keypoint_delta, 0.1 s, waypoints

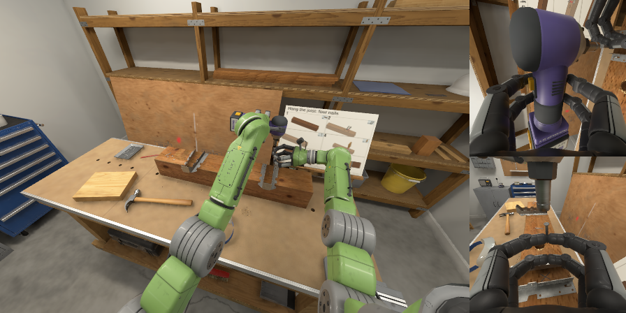R 178 462 590, -87 26 42, 42 -4 91, 0, tips 18 -7 130, 18 7 131, -18 5 131, -18 -6 130. L 114 314 605, 27 39 88, -12 92 -37, 46, tips 18 36 146, 18 -26 146, -18 -26 145, -18 30 146. Base. Camera 705, 0 62 78, 100 0 0

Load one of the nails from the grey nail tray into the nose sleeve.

R499497497500502498504502506t500502499i500495497m500496498r500504497 L499496499502487504498513494t500472492i499535486m499536485r499456476 B500499500
